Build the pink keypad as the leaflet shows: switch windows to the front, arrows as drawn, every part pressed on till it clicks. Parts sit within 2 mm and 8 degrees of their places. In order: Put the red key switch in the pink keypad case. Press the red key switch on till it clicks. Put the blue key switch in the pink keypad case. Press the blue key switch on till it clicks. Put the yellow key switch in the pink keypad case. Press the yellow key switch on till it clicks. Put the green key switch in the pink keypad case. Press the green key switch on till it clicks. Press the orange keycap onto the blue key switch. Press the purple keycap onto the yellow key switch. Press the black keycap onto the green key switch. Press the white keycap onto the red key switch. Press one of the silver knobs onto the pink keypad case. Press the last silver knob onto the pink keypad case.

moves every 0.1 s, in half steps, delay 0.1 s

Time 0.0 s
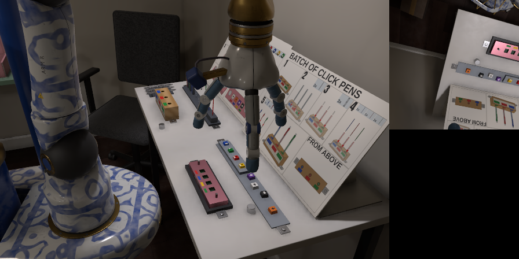C531 R518574368500600500498500600142t500418647i571541647m429541647e441516394

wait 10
R501504509500498500500t500506500i495497500m505497500
R503510518500496500500t500512500i490494500m510494500
R504518533500494500500i490494500m510494500
R504526546500490500500t500509499i491495499m509495499
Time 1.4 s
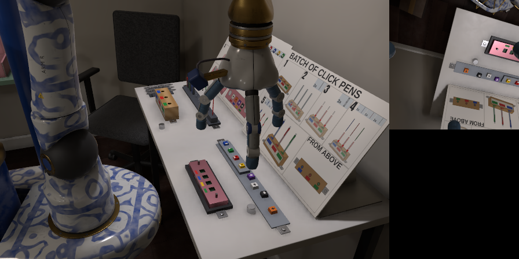C531 R519576371500600500495500600127t500428647i562536647m438536647e440516394

R505536561500486500500t500506500i491495500m509495500
R508542570500484500500t500506500i490495500m510495500
R510548583500482500500t500506500i490494500m510494500
R512554590500480500500t500507500i490494500m510494500
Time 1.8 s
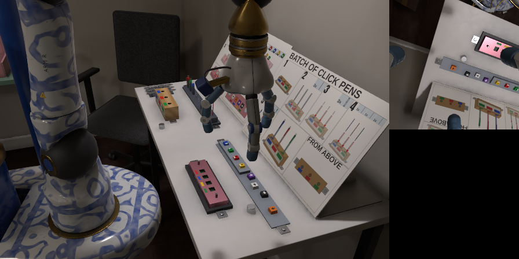C531 R520583384500600499485501599109t500435647i553531647m447531647e440516396

R512560597501480498500t500507500i490494500m510494500
R513564601503478499500t500508500i490494500m510494500
R512568605503476499500t500508500i490494496m510494496
R513570607502476501500t500509500i490494492m510494492
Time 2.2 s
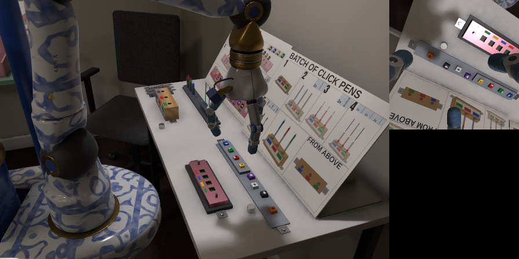C531 R523597405500600499470501595085t500444647i541524647m459524647e443516396

R512570605500478500500t500509500i490494489m510494489
R513572601501478498500t500509498i490494489m510494489
R514574599503478499500t500511493i490494493m510494493
R513572595503480499500t500512489i491495496m509495496
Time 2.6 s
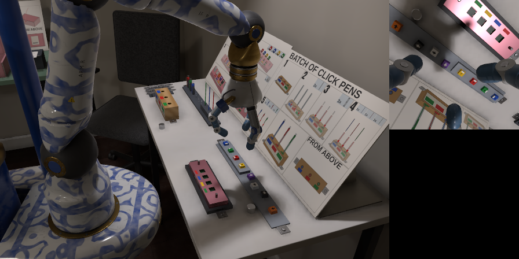C531 R525612427499600499454501589057t500455646i528516635m472516635e455519395

R510568583503482499500t500513488i492495499m508495499
R509566575503484499500t500511492i495497499m505497499
R509562562503486499500t500509496i495498500m505498500
R507558549501490498500t500506499i496498500m504498500
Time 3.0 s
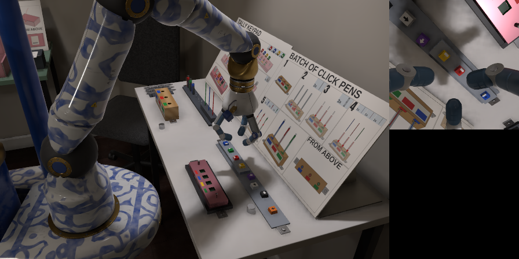C531 R527627445499600499443500582034t500470633i520511633m480511633e471525398

R505550531501494498500t500505500
R505546516501496498500t500505500
R503538505t500506500
R501532503t500504498i495497497m505497497
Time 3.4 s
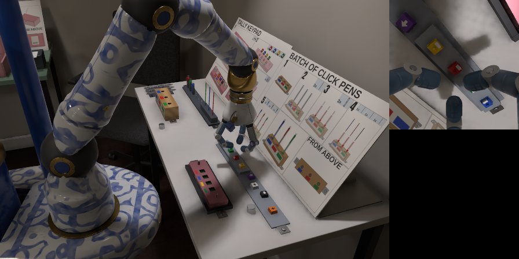C531 R528639451499600499439500579024t500478633i516510633m484509633e481531403

R500522500t500502500i501500500m499500500
R501512498t500501500i501500500m499500500
R501504498
Rm499501501
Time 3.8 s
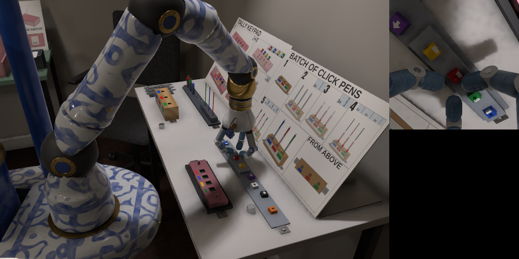C531 R528642451500600500439500579021t500480632i516509632m484509632e482532403

R500500500
hold
R500500500
R497508501
R497518501
R497522501
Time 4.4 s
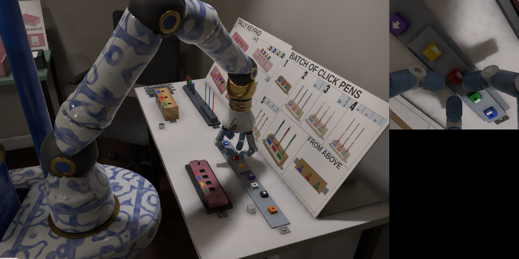C531 R528643451500600500439500579022t500480633i516509632m484510633e483532403

R498522499
R500516500
R500510500
hold
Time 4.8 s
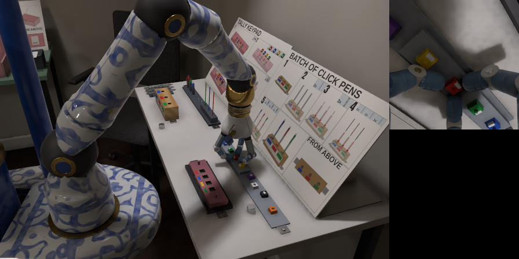C531 R528647451500600500439500579022t500480633i516509632m484510633e485534404

hold
Rt500503500i498499500m502499500
Rt500505500i496498500m504498500
hold
Rt500504501i496498501m503498501
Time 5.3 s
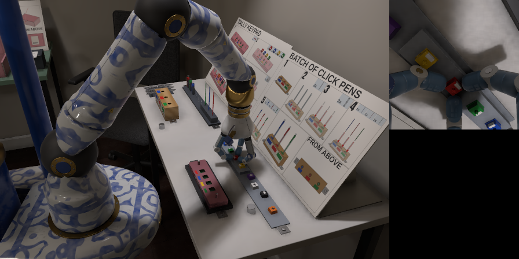C531 R528647451500600500439500579016t500484632i514508632m486508632e485534404

Rt500499501i496498501m499500501
Rt500499500i499500500m500499500
Rt500502498i497498497m503498497
Rt500504497i495497496m506497496
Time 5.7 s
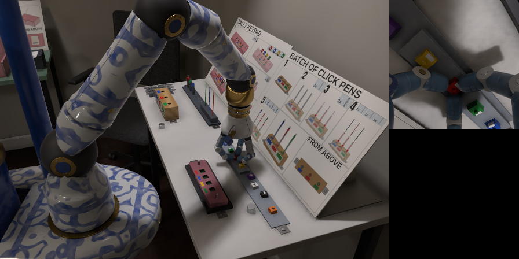C531 R528647451500600500439500579014t500484633i512507633m486508633e485534404

hold
hold
hold
R501490498
R497476497
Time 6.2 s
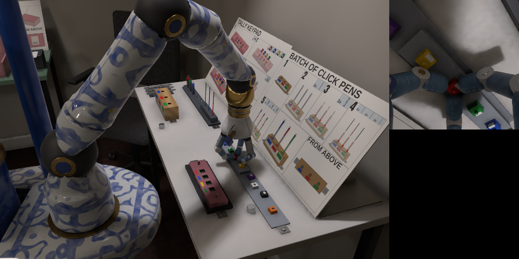C531 R528647451500600500439500579014t500484632i512507632m487508632e485534404

R474458483
R447452463
R419464444
R404484435
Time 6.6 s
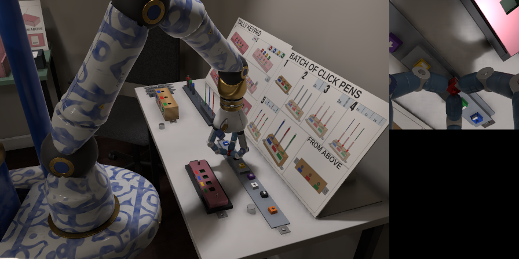C531 R518638444501600500439500579014t500484632i512507632m487508632e471525400

R409500438499502502500
R430510452
R461518472
R487522489
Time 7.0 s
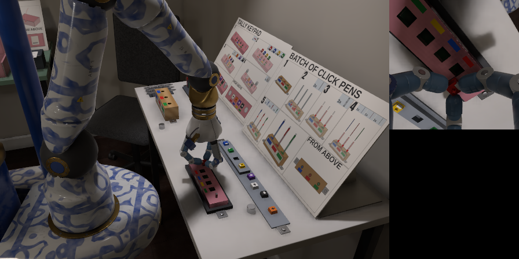C531 R503639435501600500440500580014t500484632i512507632m487508632e458520398

R499518497
R500508500
R500502500
hold
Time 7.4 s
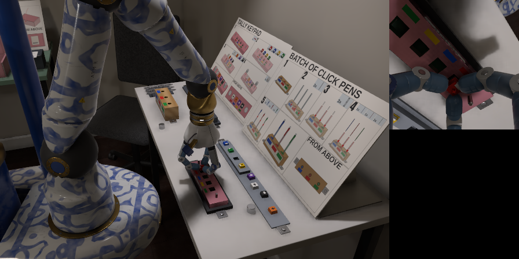C531 R503642434500600500440500580014t500484632i512507632m487508632e460520398

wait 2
R500502500500498500500
R502504501500496500500
R502504501
hold
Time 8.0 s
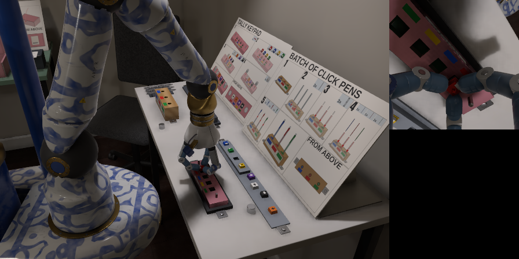C531 R503643434500600500439500579014t500484632i512507632m487508632e461520398

R499502502
R499504502
R500506500
R500508500
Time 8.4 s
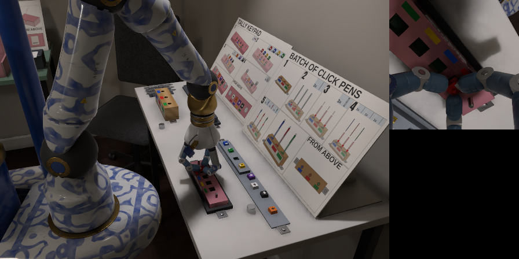C531 R503643434500600500438500579014t500484632i512507632m487508632e462521398

hold
hold
Rt500503498i496498497m504497497
Rt500501499i499499499m502499499
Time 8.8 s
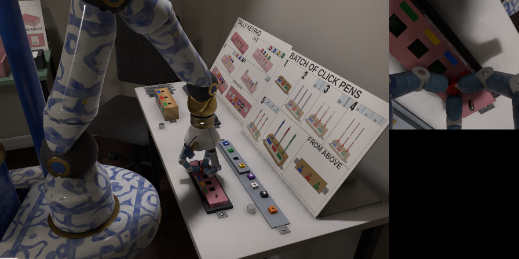C531 R503644434500600500438500579014t500484632i512507632m487508632e463521398

Rt500499500i501500500m499500500
R501500498t500498500i501501500m499501500
Rt500498500i502501500m498501500
hold
R500498500
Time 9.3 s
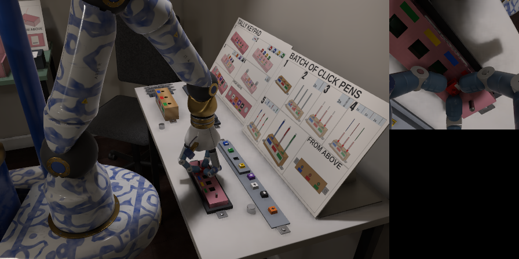C531 R503644434500600500438500579017t500483632i513507632m486508632e463521398

R500488500i502501500
R500478500t500500501m499501501
R498482499i501501501
hold
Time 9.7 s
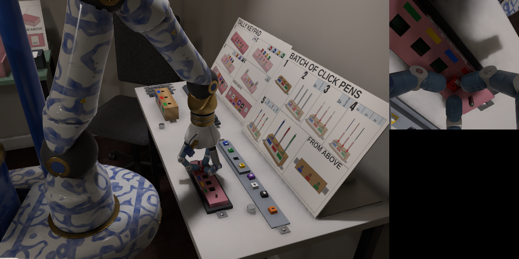C531 R503642434500600500438500579019t500482632i515508632m485509632e460520398

hold
hold
R502500501t500505500i495498500m504497500
R502502501
R500504500t500505500i495498500m504497500
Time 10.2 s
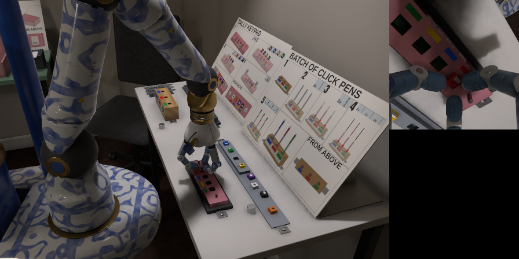C531 R503641434500600500438500579017t500484633i514508633m485508633e460520398

Rt500500499i499499499m501500499
R500502500t500502498i496498497m504498497
R500504500t500502500i498499500m502499500
R500510500t500501499i498499499m502499499
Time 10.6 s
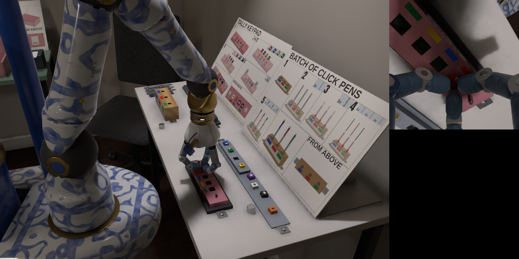C531 R503642434500600500438500579010t500487632i511506632m488507632e460520398

R500516500t500502499i497498498m503498498
R500516500t500504498i495496497m506497497
R500518500m505497498
R500516500
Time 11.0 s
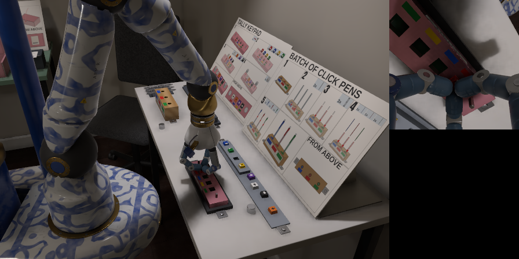C531 R503644434500600500438500579003t500490630i508505629m492505629e462521398

hold
Rt500501501
hold
R501512498i497498500
R501490498t500498502i500500501m500500501
R501470503500504500500t500494503i505503503m495503503
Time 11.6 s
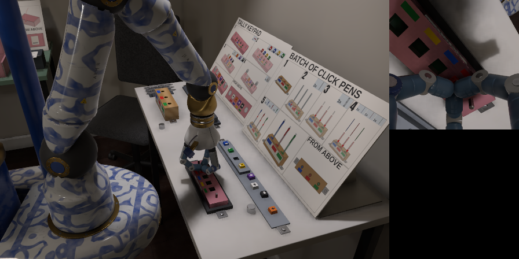C531 R503644434500600500438500579001t500491629i507504629m493504629e461521398

R512472527500522500500t500491503i509506503m491505503
R527486553500546500500t500492502
R545498580500570500500
R552498599503588499500
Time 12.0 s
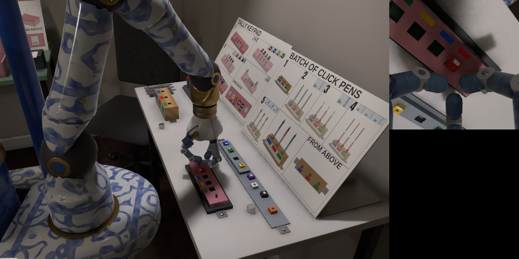C531 R506639440500600500453500588017t500483632i514508632m486508632e462521399

R554500611501596498500m499501500
R555500609501596498500
R546506591501580498500
R534510568503560499500
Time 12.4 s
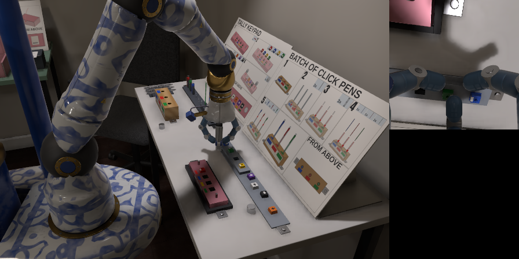C531 R517640462500600499518501598022t500481633i516510633m484509633e475529412

R520514536503534499500
R507514511
R502508501
R500502500
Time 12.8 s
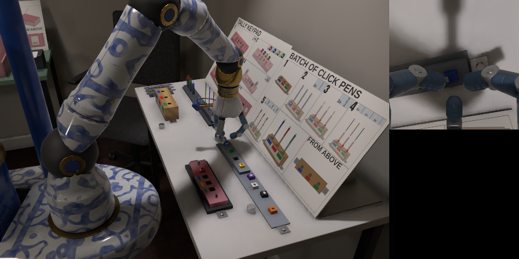C531 R522643471500600500545500589022t500481633i516510633m484510633e480534419

hold
hold
R499504497500502500500
R500508494
R499514496500502500500
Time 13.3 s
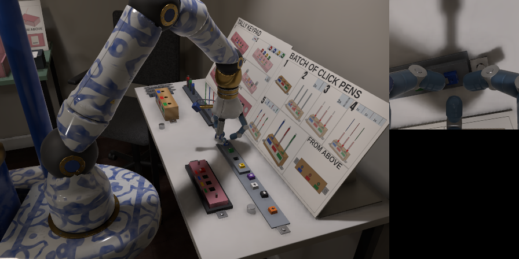C531 R522643471500600500545500589022t500481633i516510633m484510633e480534419

R499518497
R498518499
R500512500
hold
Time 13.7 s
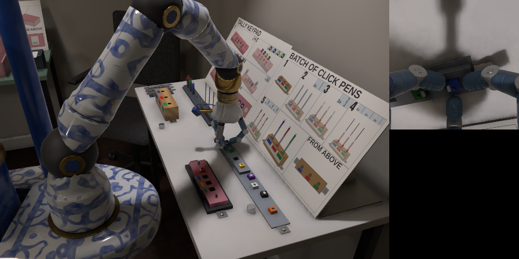C531 R522646470500600500546500589022t500481633i516510633m484510633e481535419

hold
hold
Rt500505500i496497500m504497500
hold
Rt500505500i495497500m504497500
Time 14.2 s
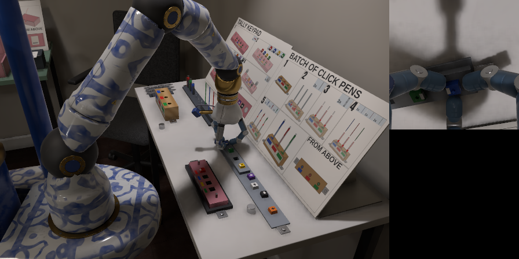C531 R522647470500600500546500589018t500483633i515509633m485509633e481535420

Rt500499500i495497500m505498500
Ri495498500m500500499
Rt500502498i497499498m503499498
Rt500505497i496498496m505497496
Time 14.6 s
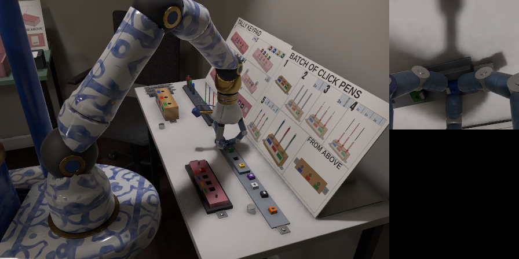C531 R522647470500600500546500589014t500483633i511506634m487507633e481535419

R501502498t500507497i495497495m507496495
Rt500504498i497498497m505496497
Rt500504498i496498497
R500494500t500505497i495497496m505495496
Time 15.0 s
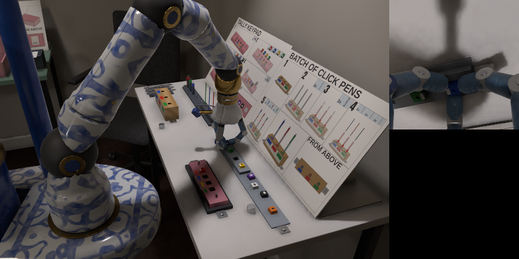C531 R522647470500600500546500589014t500484633i512507633m487508633e481535419

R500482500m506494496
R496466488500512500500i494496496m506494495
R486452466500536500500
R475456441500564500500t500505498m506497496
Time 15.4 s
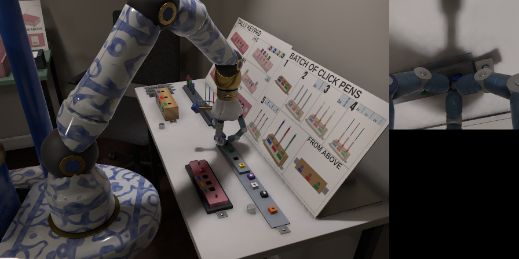C531 R521642469500600500552500585006t500487631i508505630m490505630e479533418

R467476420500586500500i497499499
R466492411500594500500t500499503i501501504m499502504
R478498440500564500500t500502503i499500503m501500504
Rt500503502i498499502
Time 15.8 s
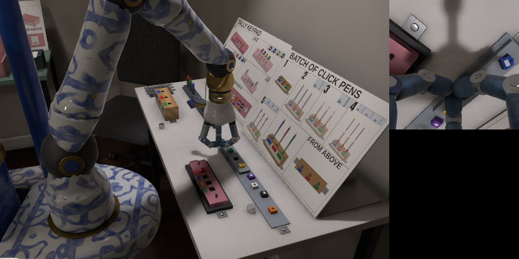C531 R515637452501600501591499541002t500489631i507504631m492504631e467524411

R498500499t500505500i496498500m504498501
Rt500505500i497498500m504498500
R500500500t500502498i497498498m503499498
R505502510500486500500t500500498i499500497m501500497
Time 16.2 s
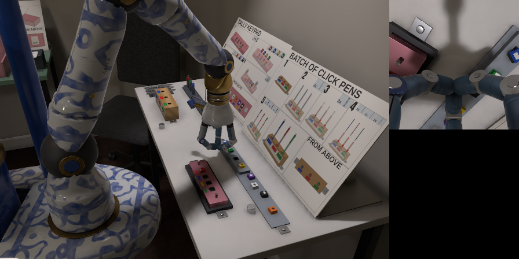C531 R514637451501600500593499538000t500492634i506504634m493504634e465523410

R510502522500464500500t500494498i505503498m496503498
R513502536500440500500t500489500i510506499m491505499
R518502546500422500500t500489500i510506500m490506500
R521504551500414500500
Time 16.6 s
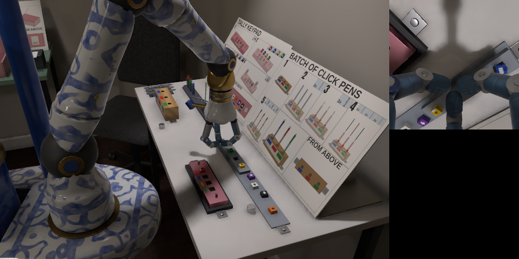C531 R516638457500600500576500565012t500485633i512507632m488507632e468525412

R522506554500412500500
R518504548500424500500
R515502539500438500500
R508506521500462500500
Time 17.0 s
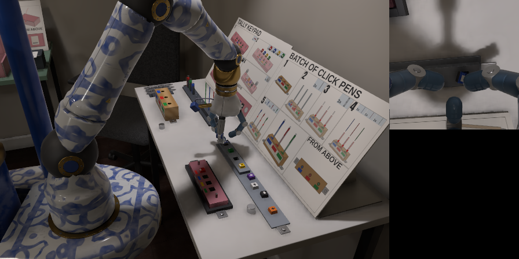C531 R521639468500600500526500597024t500480632i517510632m483510632e477530415

R503514509
R499512502
hold
hold
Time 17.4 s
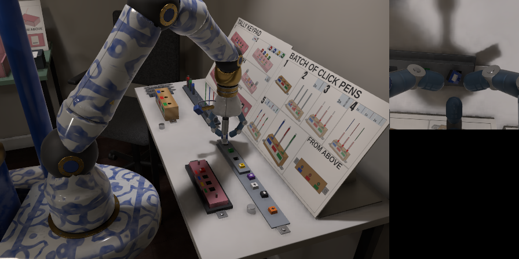C531 R521641470500600500515500599024t500480632i517510632m482510632e480533416

R502508501
R504514501
R502522501
R501524498
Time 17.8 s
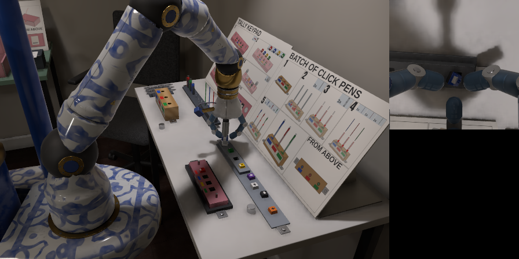C531 R522643470500600500515500599024t500480632i517510632m482510632e481533417

R501520498
R500514500
R500506500
hold
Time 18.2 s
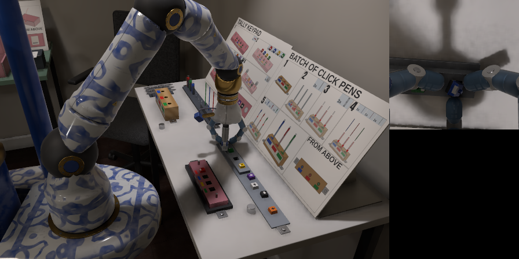C531 R522647470500600500515500599024t500480632i517510632m482510632e482535418

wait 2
Rt500503500i498499500m502499500
Rt500505500i496497500m504498500
Rt500505500
Rt500504500i496497500m504498500
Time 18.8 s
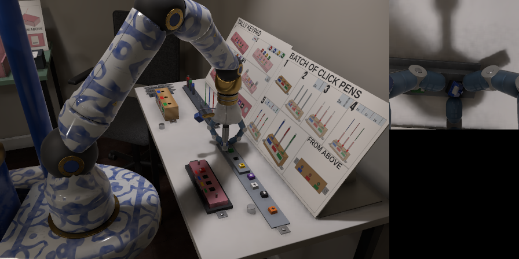C531 R522647470500600500515500599021t500482632i516509632m484510632e482535418

Rt500504500i496498500m504497500
Rt500504500i498499500m500499500
R500500500t500500499i498499498m502499498
Rt500501498i495497496m505497496
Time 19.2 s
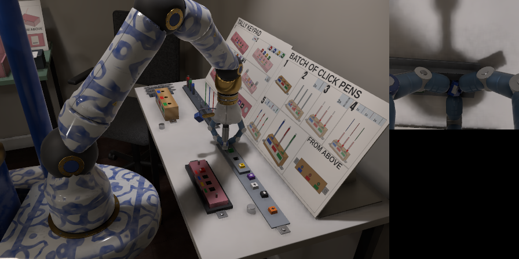C531 R522647470500600500515500599013t500486633i513507633m486508633e482535418

hold
Rt500503498m505497498
Rm505498498
R500500500
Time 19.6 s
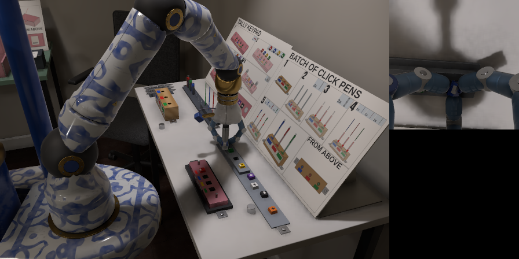C531 R522647470500600500515500599013t500486632i513507632m487507632e482535418

hold
R500496500t500502499i494497497
R500490500
R500484500
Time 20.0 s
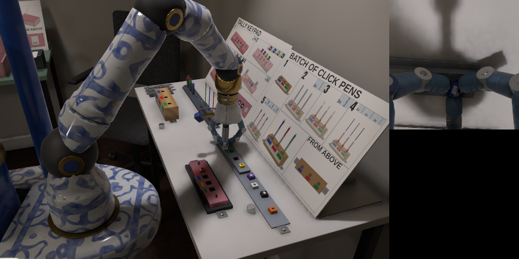C531 R522646470500600500515500599013t500486632i513507633m487507632e482535418

R496480499
R480482498
R458488499
R439496499
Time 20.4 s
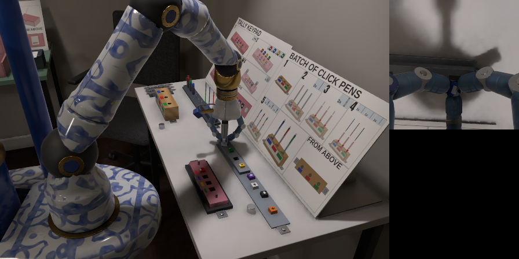C531 R519643470500600500515500599013t500486632i512507633m487507633e478532417

R431502498
R439510499
R452514499
R475514498
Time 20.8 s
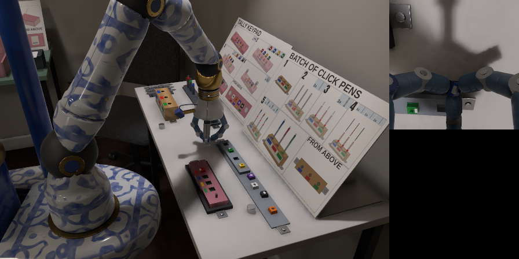C531 R507644469500600500515500599013t500486632i512506633m487507633e473529416

R492512499
R498508499
R500504500
hold
